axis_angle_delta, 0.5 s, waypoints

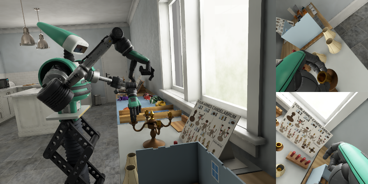R 436 -335 463, -1 0 -100, 98 18 -1, 40, tips 15 9 117, 15 85 118, 6 43 74, -10 40 66, -22 39 59. L 374 -51 199, 0 1 -100, -12 99 1, 21, tips 16 -30 124, 24 -66 125, 6 -65 124, -10 -40 59, -21 -40 53. Base. Camera 396 -1133 538, 2 99 -16, 100 -3 -8

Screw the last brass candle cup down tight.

right position: 0.0 0.0 0.0; gripper: 4.1; thumb: 0.0 0.0 0.0; index: 0.0 -0.1 0.0; middle: 0.0 0.1 0.0; ring: 0.0 0.0 0.0; little: 0.0 0.0 0.0
left position: 0.1 -0.2 0.0; rotation: -0.01 0.01 -1.00 55.4; gripper: 0.6; thumb: -0.1 -1.4 -0.4; index: -0.1 0.8 -0.3; middle: 0.0 0.6 -0.2; ring: -0.1 -0.2 -0.2; little: 0.0 -0.1 -0.2
base: 0.0 0.0 0.0
